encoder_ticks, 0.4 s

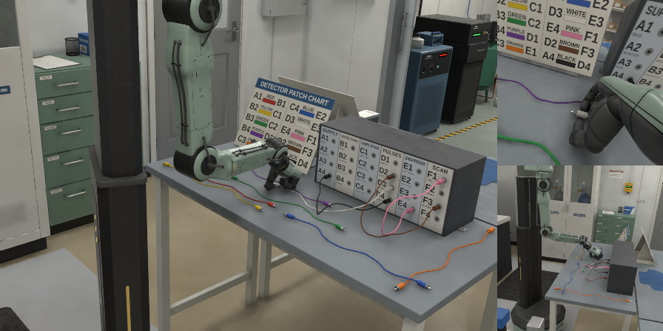R joints -29 -3 91 18 -48 10, 468 316 -2, -14 38 -91, 94 34 -1, 13, tips 22 34 129, 23 79 131, 8 53 89, -13 48 80. Torso joints 808. Base. Camera -266 -1411 831, 32 87 -37, 95 -32 4
1721,2013,3078,2254,1506,2159,13,22,34,129,23,79,131,8,53,89,-13,48,80,808,0,0,2048

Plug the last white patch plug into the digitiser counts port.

1721,2012,3076,2254,1508,2158,7,22,38,129,24,74,131,8,53,89,-13,48,79,808,0,0,2048
